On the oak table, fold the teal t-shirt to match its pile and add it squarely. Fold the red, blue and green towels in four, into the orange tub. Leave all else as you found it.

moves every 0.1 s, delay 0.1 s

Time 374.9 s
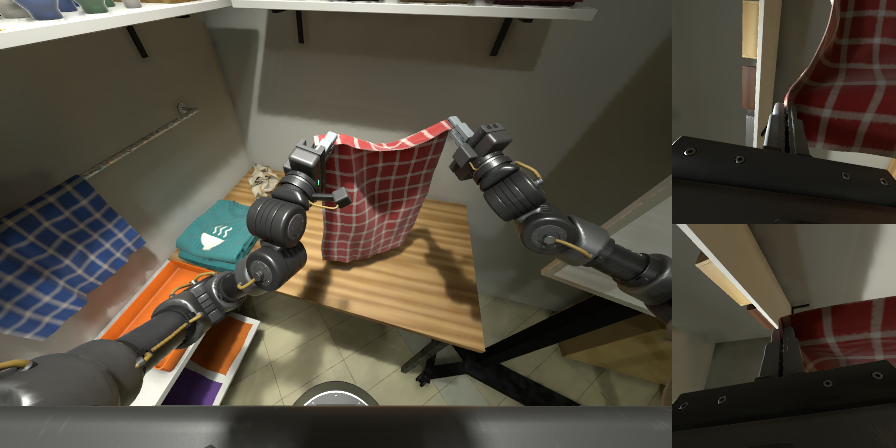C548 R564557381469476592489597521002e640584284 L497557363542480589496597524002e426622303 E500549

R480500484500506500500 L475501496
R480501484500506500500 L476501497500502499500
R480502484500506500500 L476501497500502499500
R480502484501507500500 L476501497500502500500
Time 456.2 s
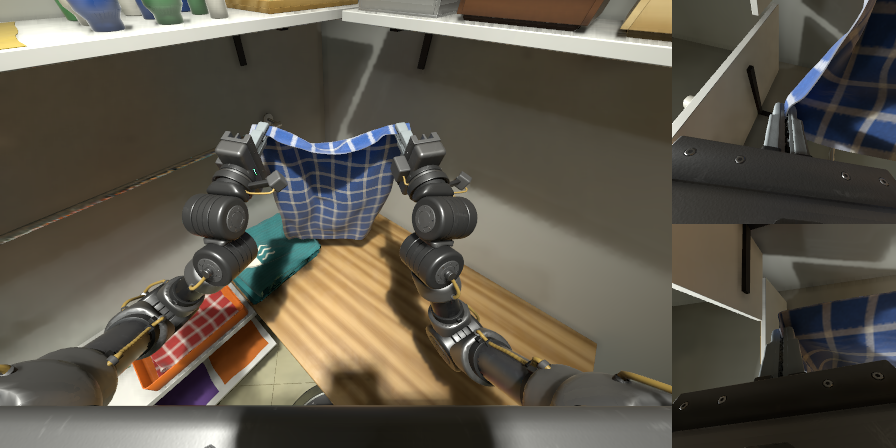C548 R532554367481477595500597524002e566633286 L463554368522477595500597524002e407622297 E500549

L502497494 B500500429
R501498494 B500500425
B499500424
B499500424
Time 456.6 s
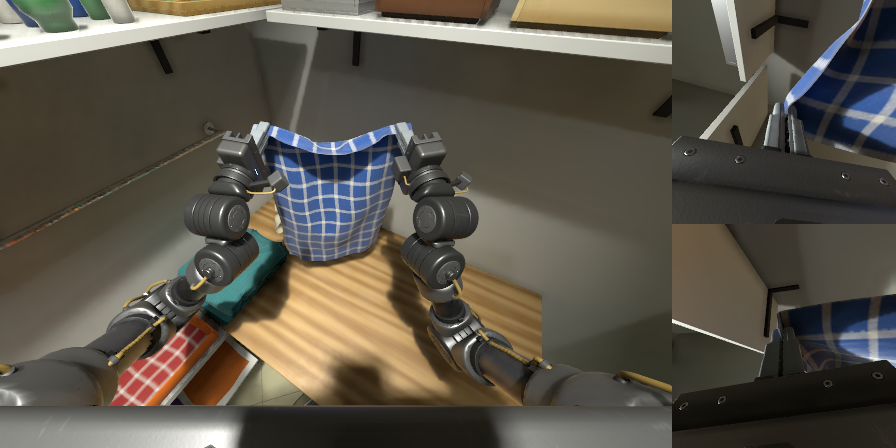C548 R532554367481476595500597524002e566633287 L463554368522477595500597524002e407622299 E500549

B500500427
R500499499 B501500431
B500500435
B500500444
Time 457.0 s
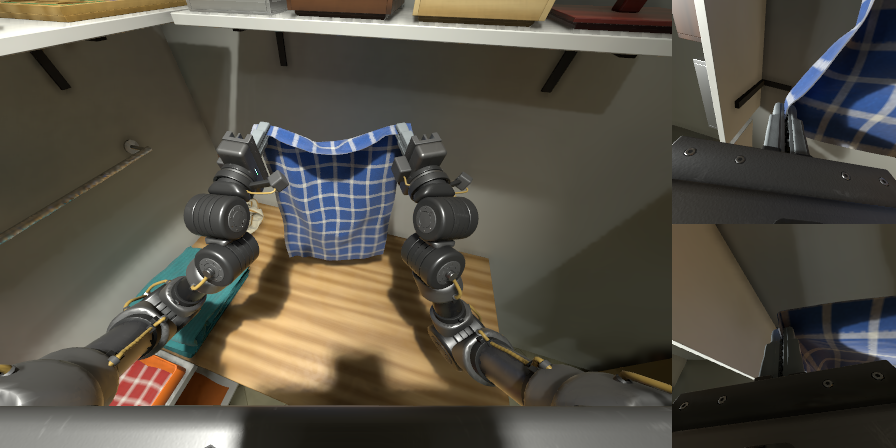C548 R532554367481477595500597524002e567633286 L463554368522477595500597524002e408622297 E500549

B500500453
R498500500 L498500500 B500500465
L497500500 B500500476
R497499500 B500500488
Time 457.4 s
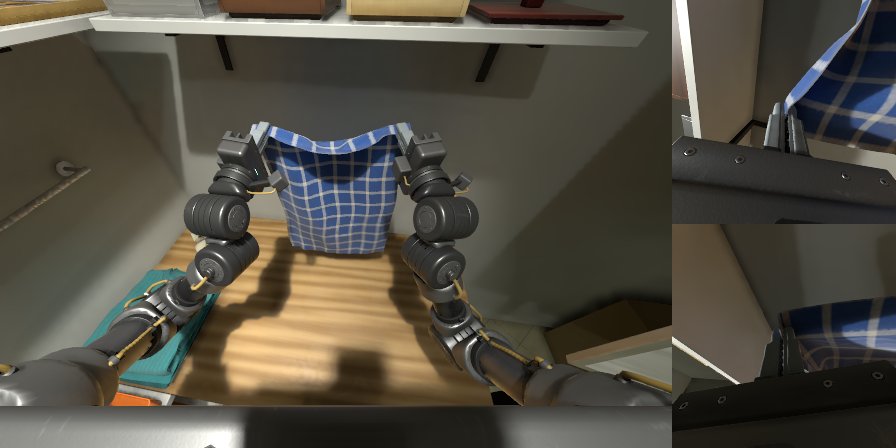C548 R532554367481477595500597524002e566633286 L463554368522477595500597524002e407622297 E500549

L498500499 B497500497
B488500502
B476500503
L500497494 B465500503
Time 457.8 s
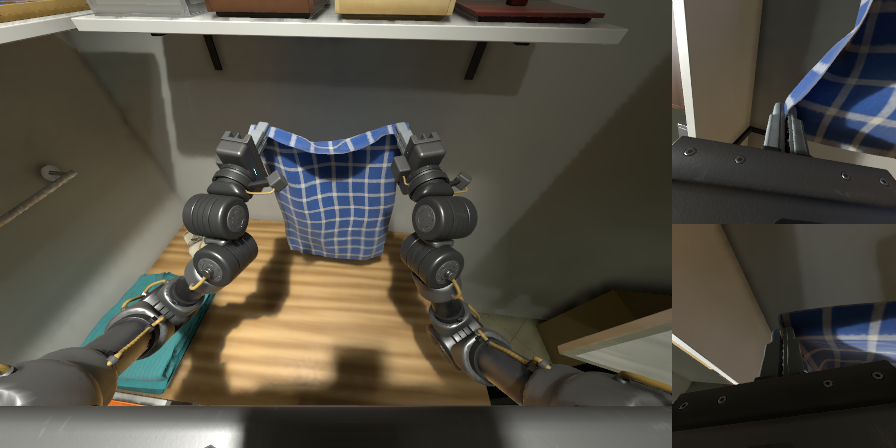C548 R532554367481477595500597523002e566633285 L463555368522477595500597523002e407621296 E500549

B455500504
B447500505
B440500506
B436500506
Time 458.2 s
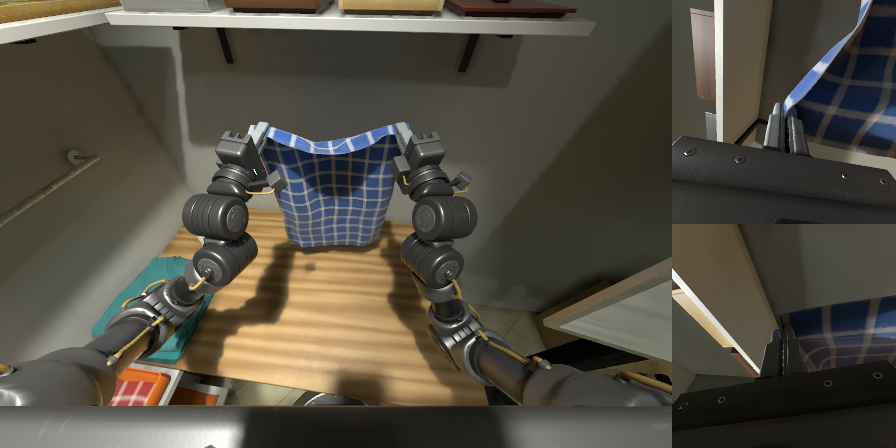C548 R532554367481477595500597524002e566633286 L463554368522477595500597524002e406621297 E500549

B436499506
B438499506
B441500504
B447500503
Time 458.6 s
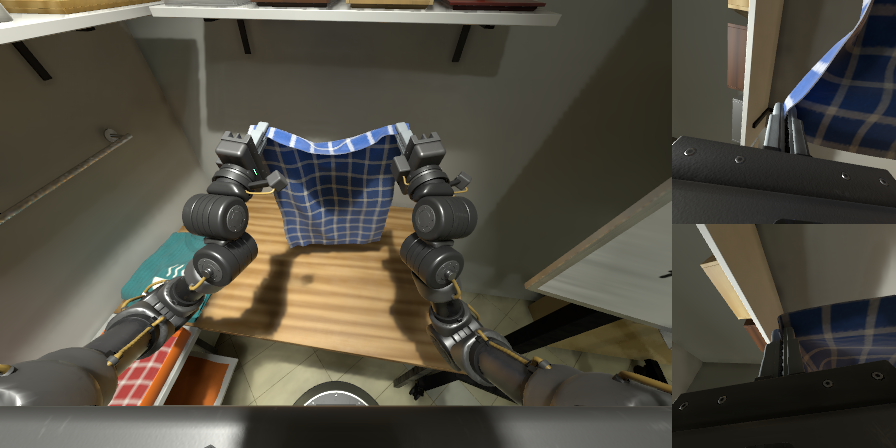C548 R532554367481477595500597524002e566633287 L463554368522477595500597524002e407622298 E500549

B455500504
B465500503
B476500502
B488500501
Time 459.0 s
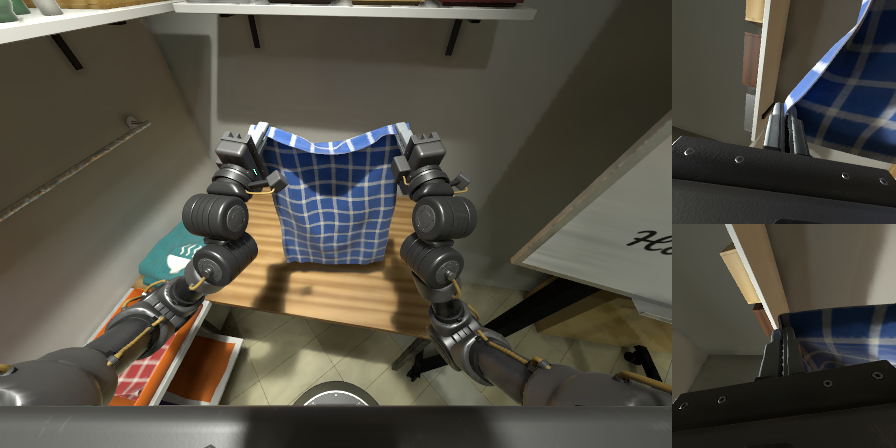C548 R532554367481476595500597524002e566633288 L463554368522477595500597524002e407622299 E500549

hold
hold
hold
hold
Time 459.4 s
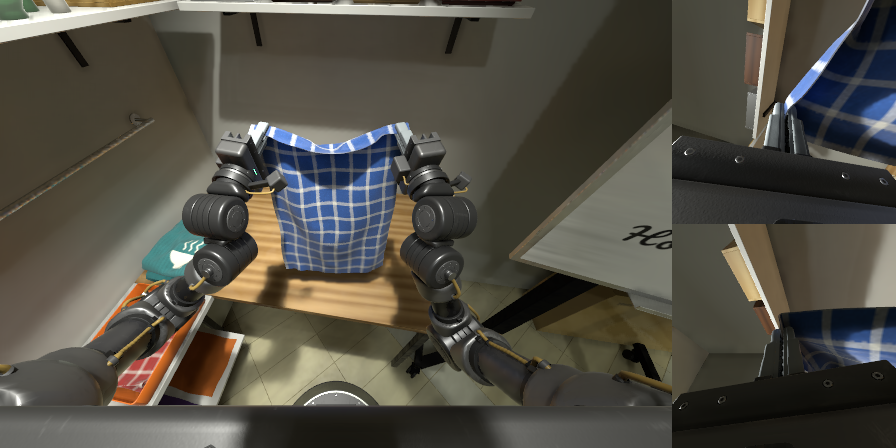C548 R532554367481477595500597524002e566633286 L463554368522477595500597523002e407622297 E500549

hold
hold
hold
hold
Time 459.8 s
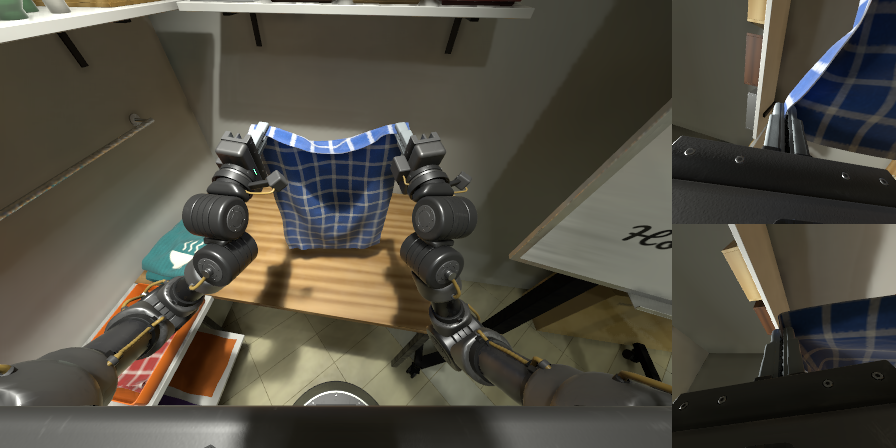C548 R532554367481477595500597524002e566633287 L463554368522477595500597524002e407622298 E500549

hold
hold
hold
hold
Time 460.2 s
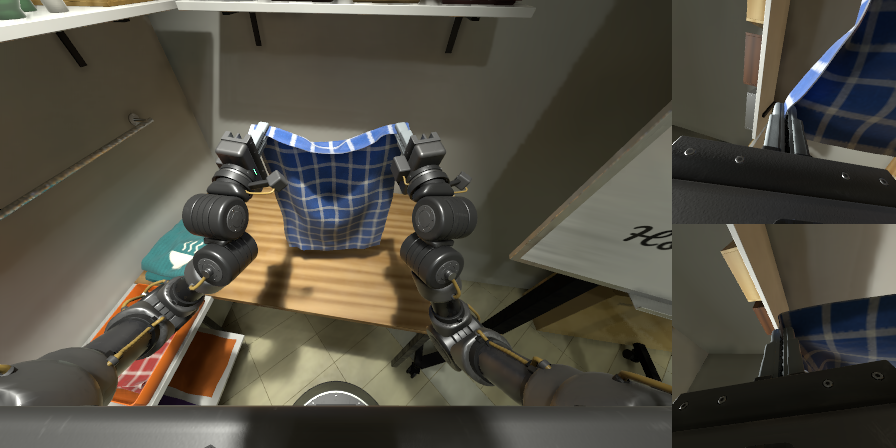C548 R532554367481477595500597524002e566633286 L463554368522477595500597524002e407622297 E500549

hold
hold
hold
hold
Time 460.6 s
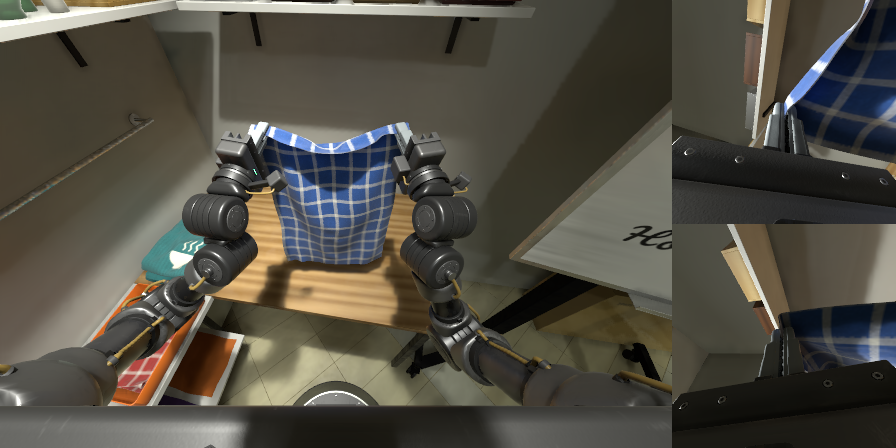C548 R532554367481477595500597524002e566633286 L463554368522477595500597524002e407621297 E500549

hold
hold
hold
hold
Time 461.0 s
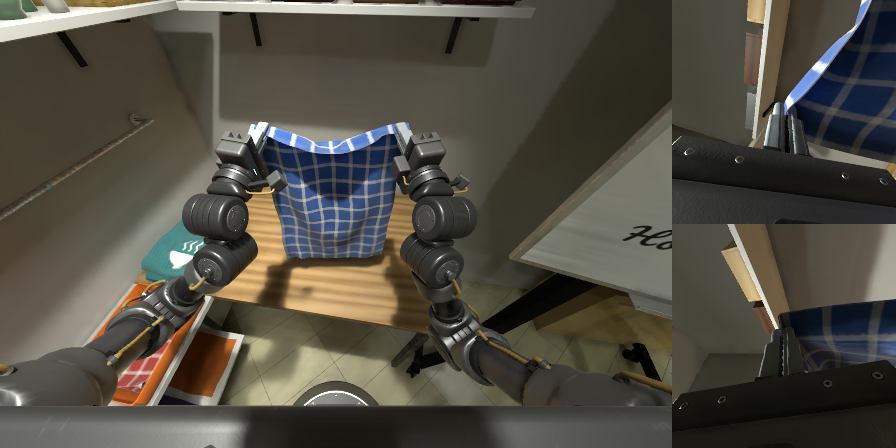C548 R532554367481477595500597524002e566633287 L463554368522477595500597524002e407622297 E500549

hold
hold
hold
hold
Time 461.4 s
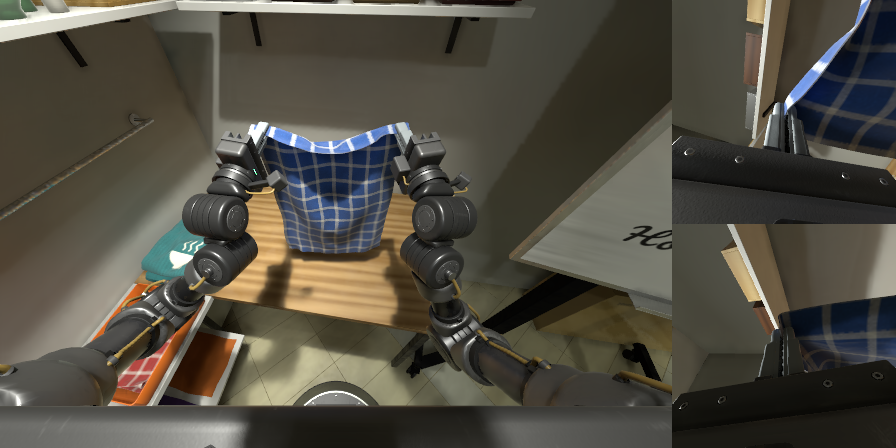C548 R532554367481477595500597524002e566633286 L463554368522477595500597524002e407621297 E500549

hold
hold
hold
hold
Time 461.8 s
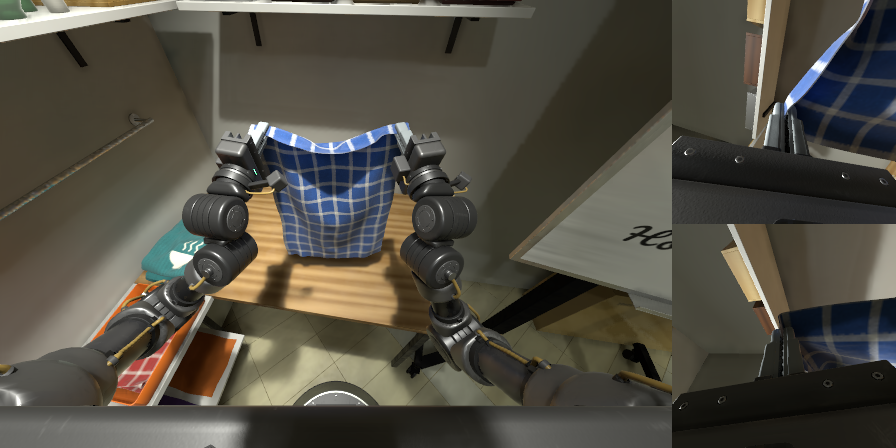C548 R532554367481477595500597524002e566633286 L463554368522477595500597524002e407621297 E500549

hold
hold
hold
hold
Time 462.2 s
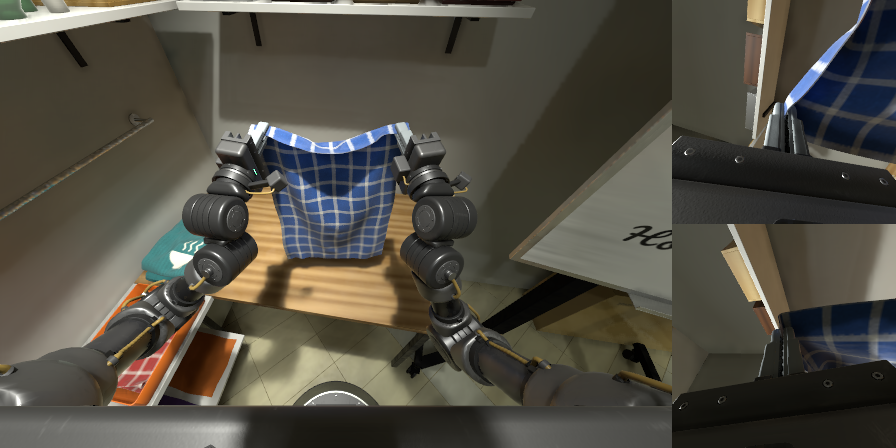C548 R532554367481477595500597524002e566633286 L463554368522477595500597524002e407622297 E500549

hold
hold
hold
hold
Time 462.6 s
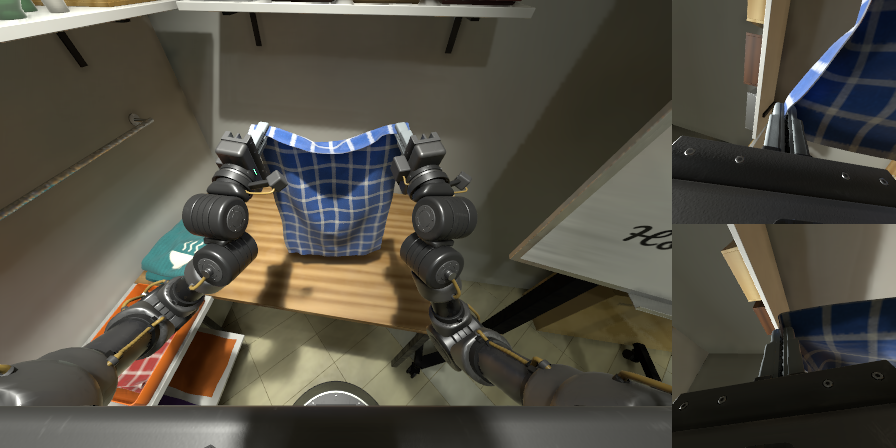C548 R532554367481477595500597524002e566633286 L463554368522477595500597524002e407622297 E500549

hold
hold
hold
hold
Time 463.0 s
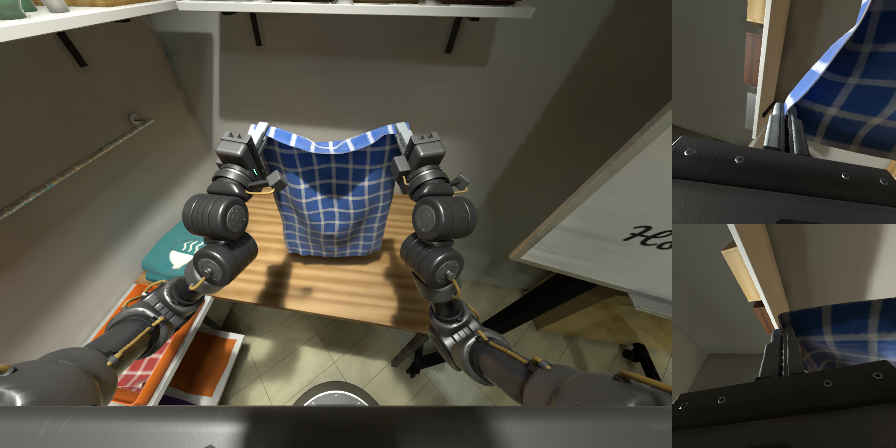C548 R532554367481477595500597524002e566633286 L463554368522477595500597524002e407621297 E500549

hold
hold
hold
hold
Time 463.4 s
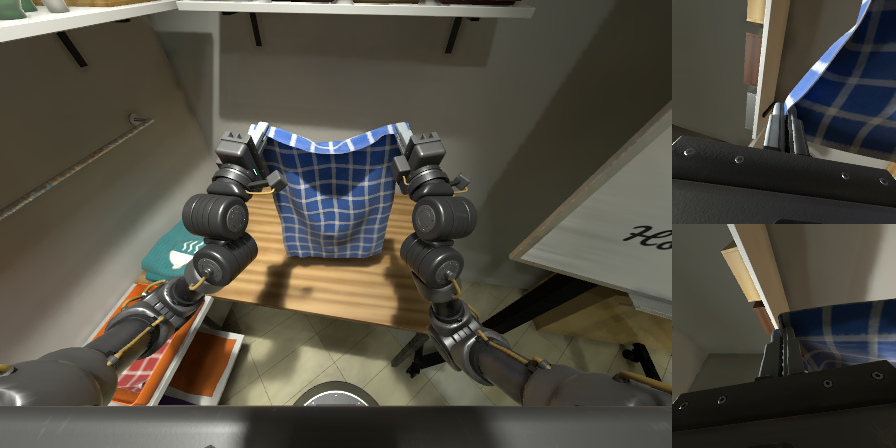C548 R532554367481477595500597524002e566633286 L463554368522477595500597524002e407622297 E500549

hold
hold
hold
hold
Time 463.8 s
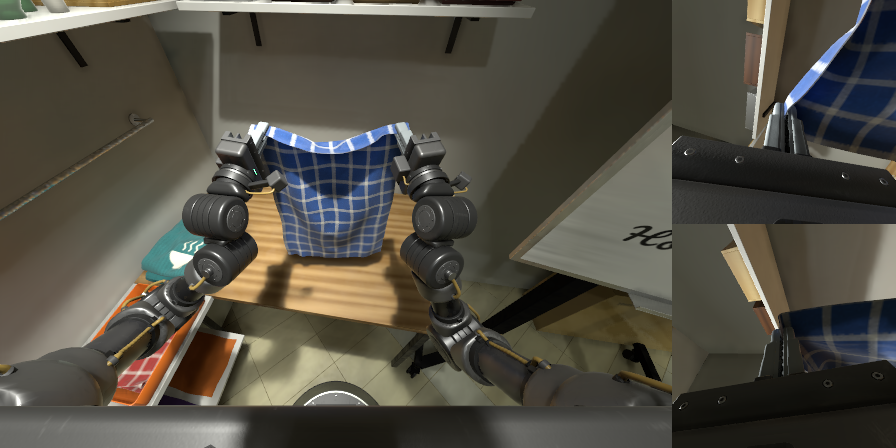C548 R532554367481477595500597524002e566633286 L463554368522477595500597524002e407622297 E500549

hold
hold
R501503497 L499503497
R502507494 L497507494
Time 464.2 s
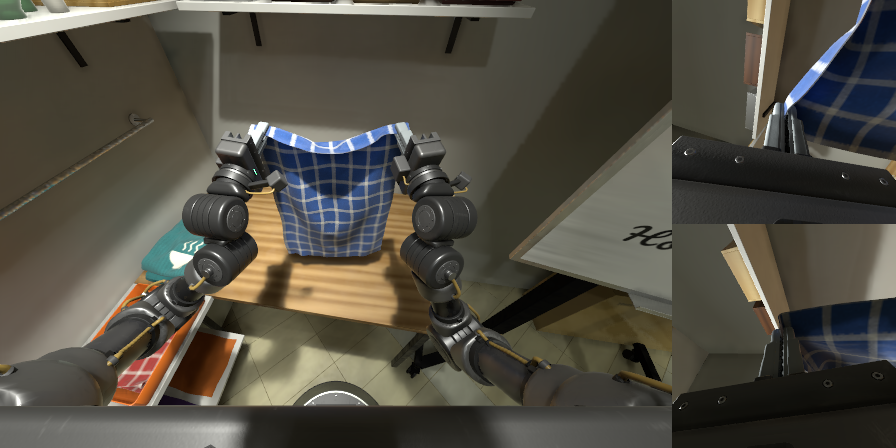C548 R532554367481477595500597524002e566633286 L463554368522477595500597524002e407622297 E500549

R502512491 L496512490
R503515490 L496515489
R503518491501499500500 L496518490501500500500
R502519494 L496519493
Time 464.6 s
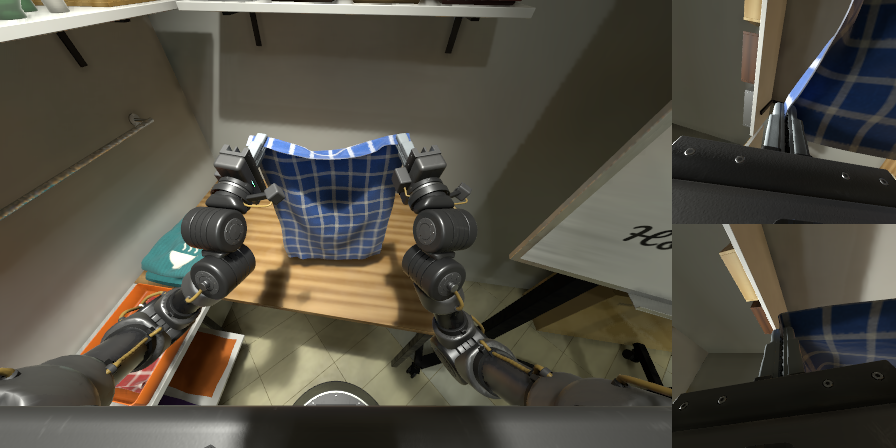C548 R533559364481477595500597524002e567636281 L461559364522477595500597524002e405625292 E500549

R501520497500499500500 L498519497
R500519500499500500500 L499518500499499499500
R500518502498500499500 L500517501498500499500
R500516502497500499500 L500517502498500500500
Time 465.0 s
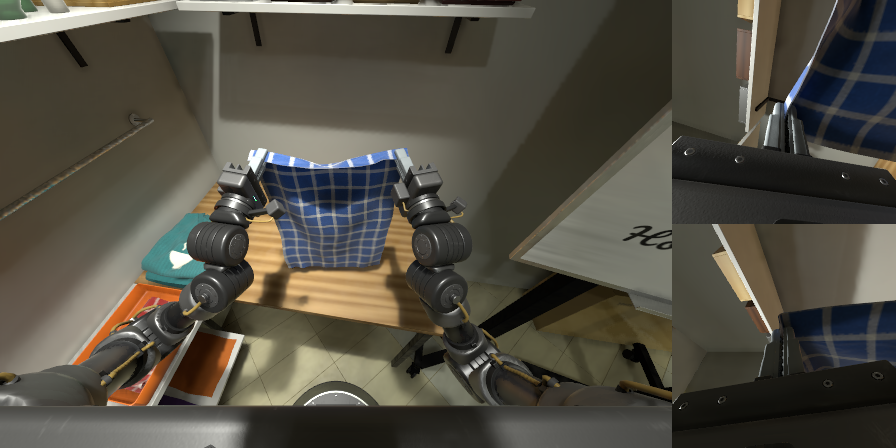C548 R533567363480477595500597524002e574639274 L460567363521477595500597523002e401628285 E500549

R500516503 L500517503498500500500
R500516504498500500500 L500516504497500500500
R500518506497500500500 L500517506497500500500
R500520508496500500500 L500519508496500500500
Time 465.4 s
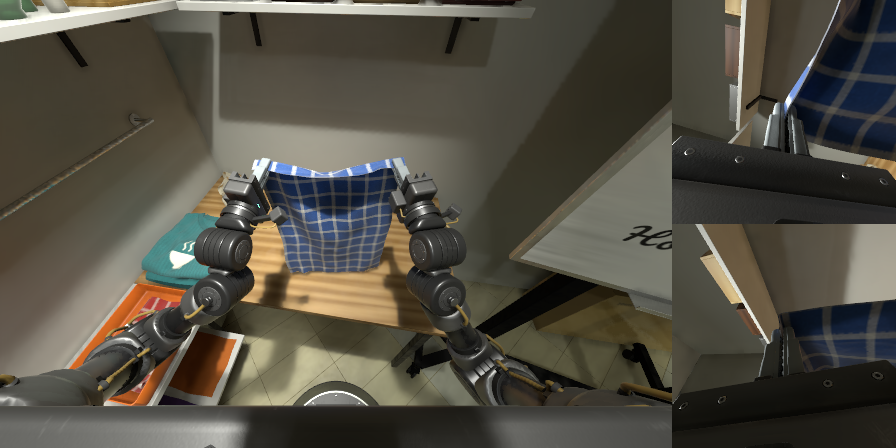C548 R534573364480480596500598520002e576640271 L460573365521480596500598520002e400629283 E500549

R500522512496500500500 L500521511496500500500
R500521515496500500500 L500522515495500500500e489493503
R501520518495500500500 L500521519496500500500e489491507
R501518520495500500500 L500518521496500500500
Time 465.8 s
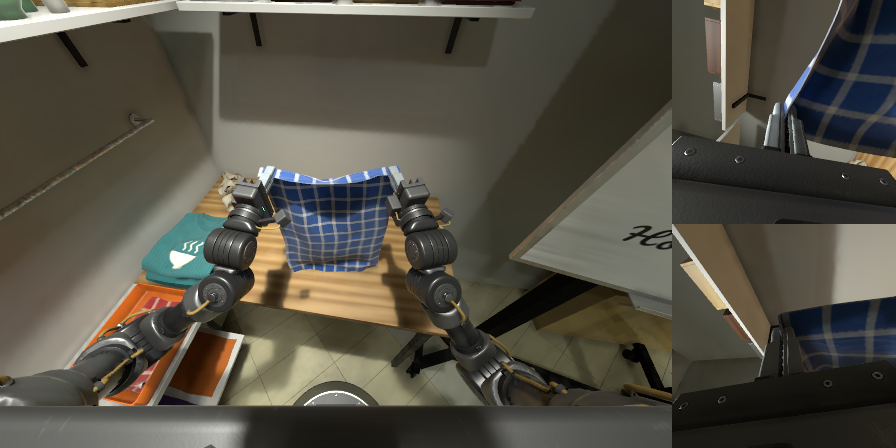C548 R533582369480485597500599515002e579640270 L460582370521486597500599515002e396628282 E500549

R500518522495500499500 L500517521496500500500
R500517522496500500500 L500516522495500500500
R500516522496500500500 L500516522495500500500
R500516522496500500500 L500516522496500500500
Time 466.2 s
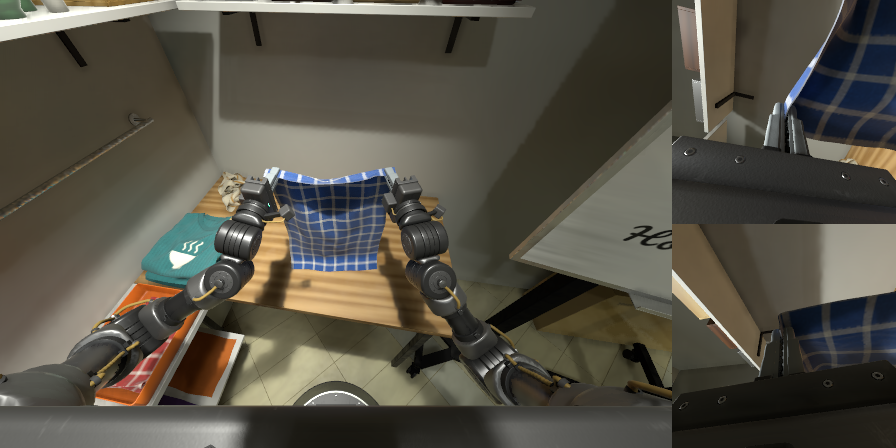C548 R534589378480491598500600509002e582638273 L461589379521491597500600509002e394625285 E500549

R500517522496500500500 L500517521496501500500
R500519521496500500500 L500518521496501500500
R500520522495500500500 L500520522495500500500
R500521523495500499500 L500521523495500500500e501493510
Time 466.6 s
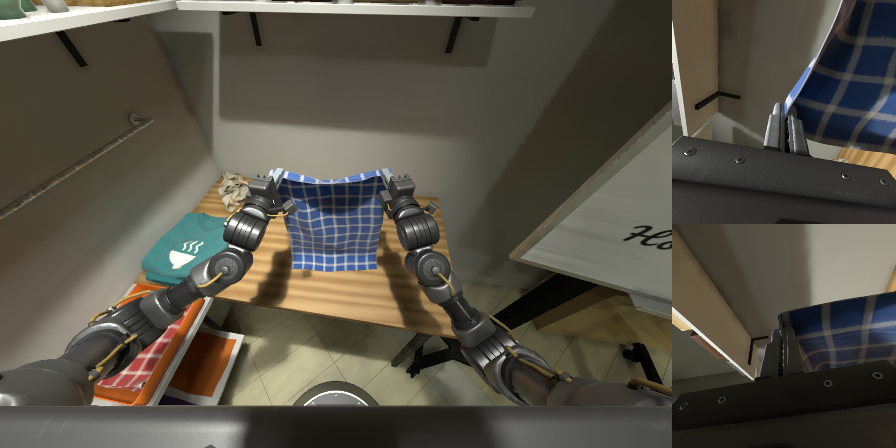C548 R534596387480496598500600504002e583636277 L461596387522496598500600504002e393622288 E500549

R500522524495500499500 L500522524495500500500e502493510
R500522524495500500500 L500523524495500500500e503494509
R500522523495500500500 L500523524495500500500
R501522523495500500500 L500522523495500500500
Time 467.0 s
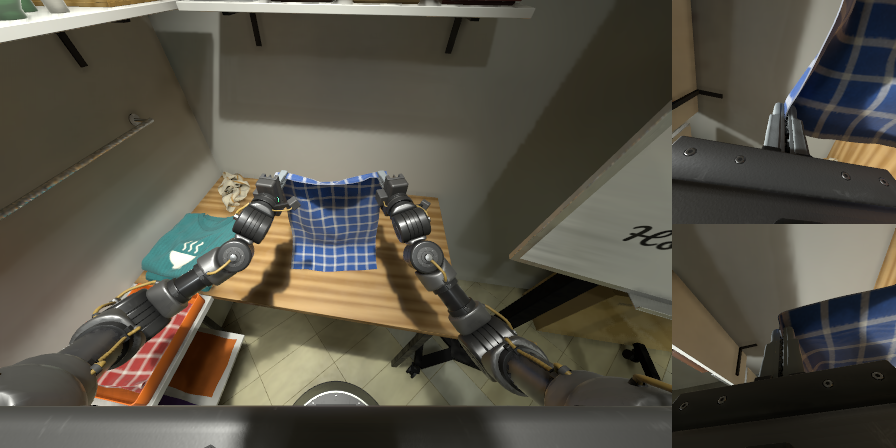C548 R534605397480503598500600497002e583634282 L461605397521503598500600497002e394620292 E500549

R501522523495500500500 L500521523495500500500
R500522524495500500500 L500521523495500500500
R500522524495500500500 L500522524495500500500
R500522524495500500500 L500522524495500500500
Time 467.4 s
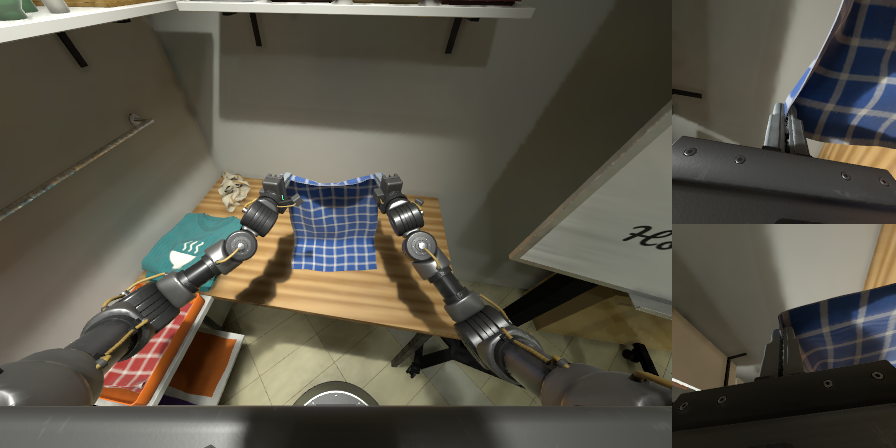C548 R534614406480509598500600490002e581631287 L461614407521509597500600491002e398619296 E500549

R500521523495500500500 L500522523495500500500e510494513
R500521521494500500500 L500522521494500500500
R501521521494500500500 L500521521494500500500
R500521521494500500500 L500520521494500500500
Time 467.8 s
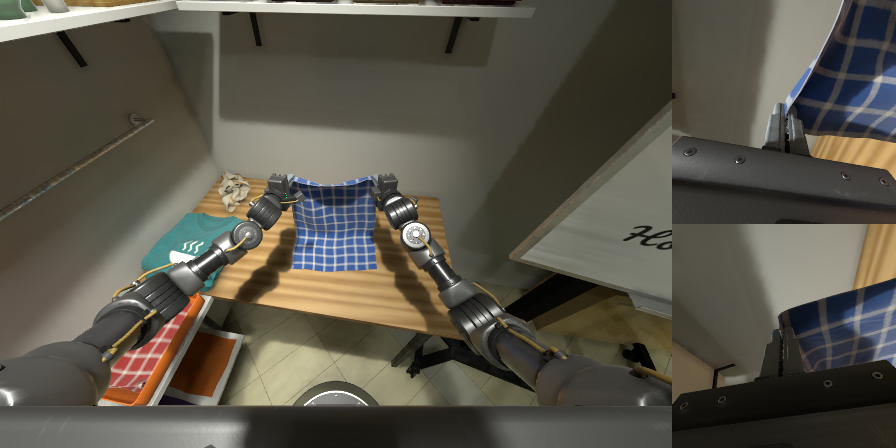C548 R534623416480516597500599483002e578628293 L461623416521516596500599483002e402617301 E500549

R500521521494500500500 L500520521494500500500
R500521521494500500500 L500521521493501500500
R500521521493500500500 L500521521493500500500
R500520521494500500500 L500520521494500500500
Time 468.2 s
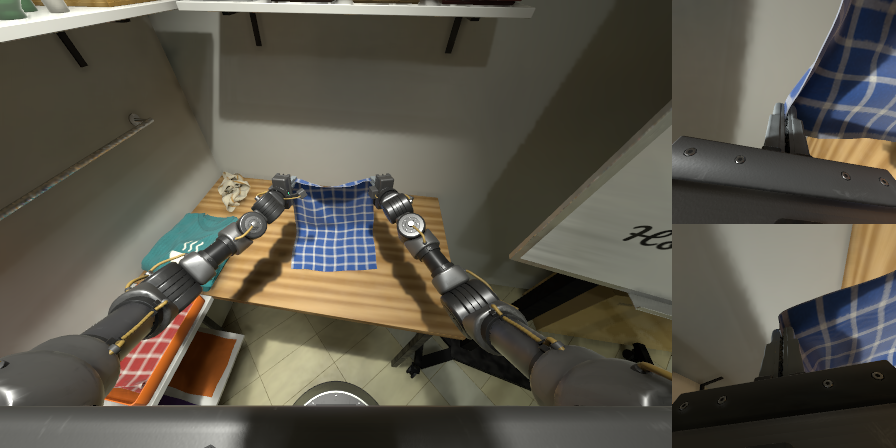C548 R534631424480524595500597476002e574624299 L461631425522524595500597475002e409615305 E500549

R501516517495500499500 L500517516495500500500
R501512511496500500500 L499511511
R500506505 L500505505498500500500
R500501501
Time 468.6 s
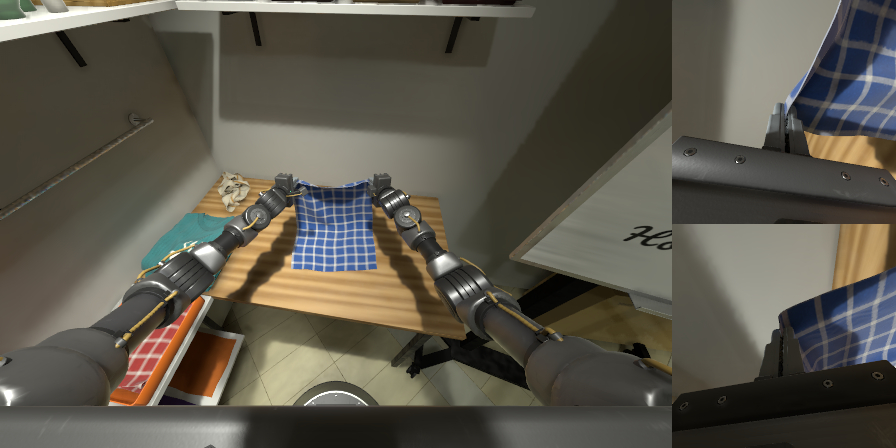C548 R534637430480530593500595469002e570618305 L461637431522529593500595470002e415612310 E500549

hold
hold
hold
hold
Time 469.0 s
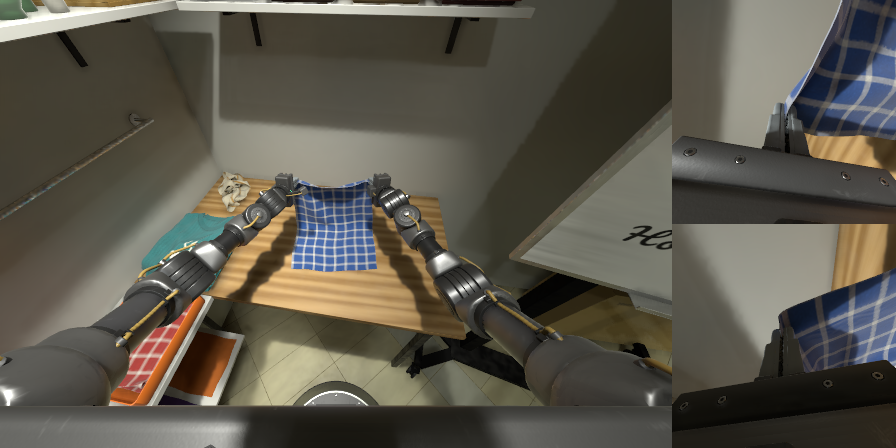C548 R534637431480530593500595469002e570618306 L461637431522530593500595469002e416611311 E500549

hold
hold
hold
hold
hold
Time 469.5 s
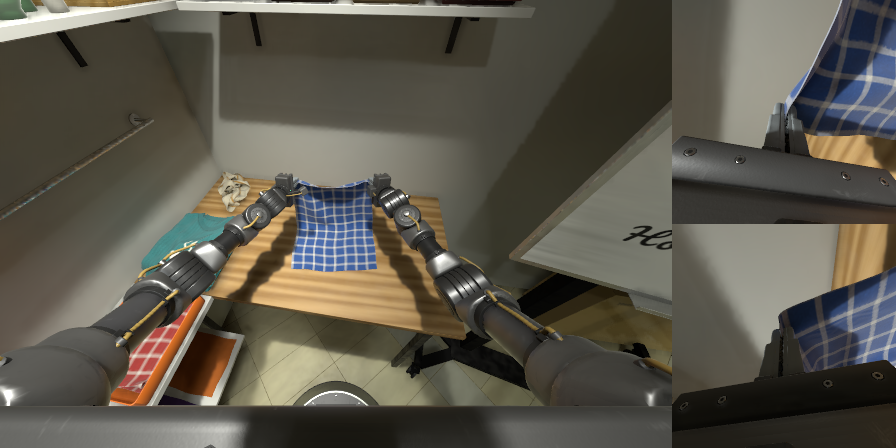C548 R534637431480530593500595469002e570618306 L461637431522530593500595469002e416611311 E500549

hold
R500506499498500500500 L500506500498500500500
R500513499496500500500 L500512499496500500500e501497502
R501520497493500500500 L500519497493500500500e502498502
R501523496491500500500 L500524496491500500500e503499502
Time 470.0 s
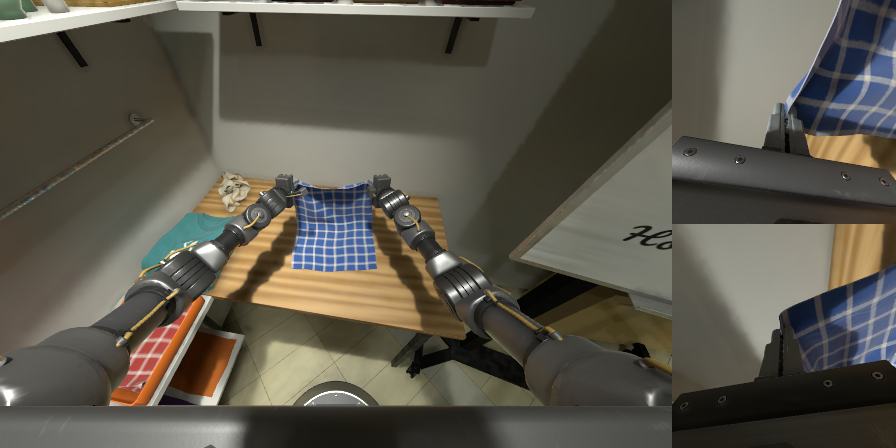C548 R534640431480532592500594467002e570618306 L461640431522532592500594467002e416611311 E500549

R501525494490500500500 L501525494491500500500e504500501
R500523492491500500500 L500523492491500500500
R501523487491500500500 L499523487490500500500
R501522483490500500500 L499522483490500500500
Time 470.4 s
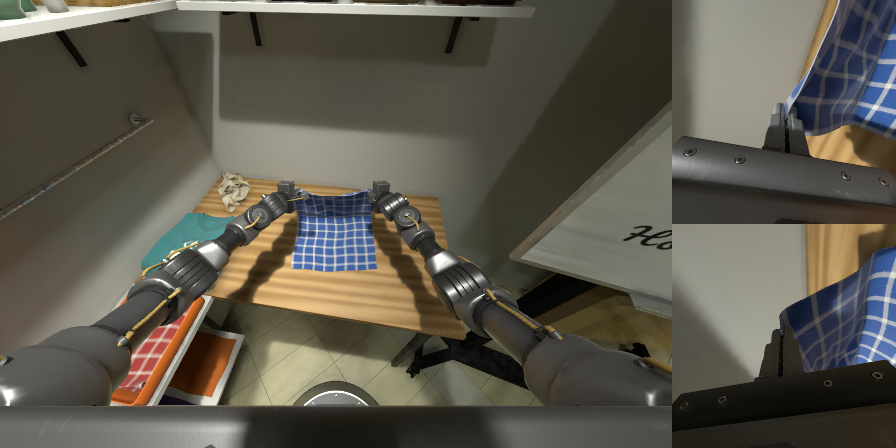C548 R534649428480543588499590456002e569617306 L461649429522543588500590456002e417611311 E500549

R501520478490500500500 L499520478491500500500
R501517476491500500500 L500517476491500500500
R501516474492500500500 L500516474491500500500
R501515474492500500500 L499515474492500500500e487507489
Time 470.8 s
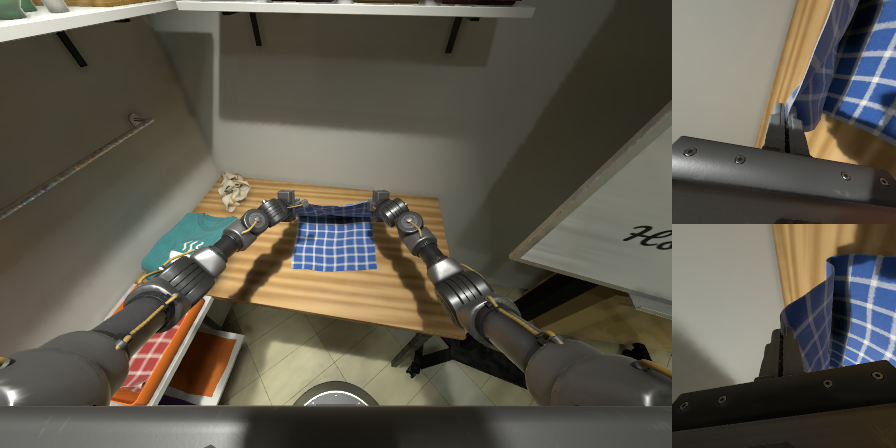C548 R535658420480554582499583444002e571621302 L461658421522554581500583445002e415614308 E500549

R500516473492499500500 L499516473492500501500
R500515473492500500500 L500515473492500500500e492511486
R500515473493500500500 L500515473493500500500e497515483
R500514473493500500500 L500514473493500500500e497515483
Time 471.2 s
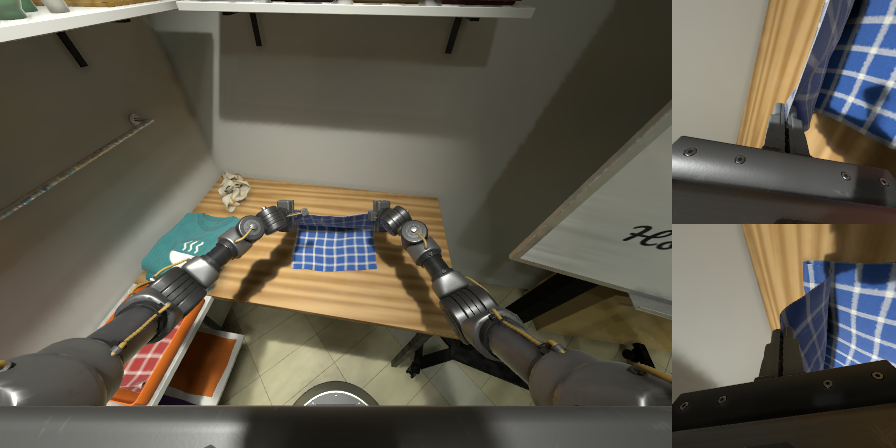C548 R535664410480563575499577436002e574626296 L461664410521563575500577436002e410618303 E500549

R501514473493500500500 L500514473493500500500
R501514473493500500500 L500514473493500500500e498512484
R500515474493500500500 L500515474493500500500e502513483
R500516475493500500500 L500516476493500500500e503512485
